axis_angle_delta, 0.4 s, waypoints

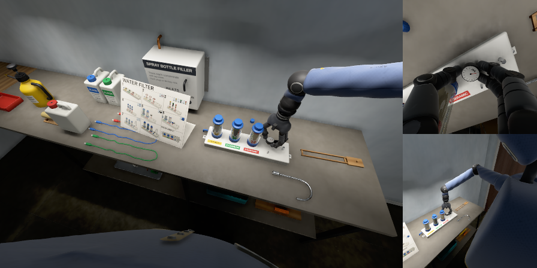R 747 -183 72, 0 0 -100, -54 -84 0, 32, tips 0 -28 177, 15 26 178, -15 27 178. Base. Camera 130 15 828, 58 17 -80, 28 -96 0

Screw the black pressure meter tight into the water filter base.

position: 0.0 -0.3 -0.1; rotation: 0.00 -0.01 -1.00 45.5; gripper: 1.6; thumb: 0.0 1.0 -0.3; index: 0.0 -0.7 -0.3; middle: 0.0 -1.1 -0.3
base: 0.0 0.0 0.0
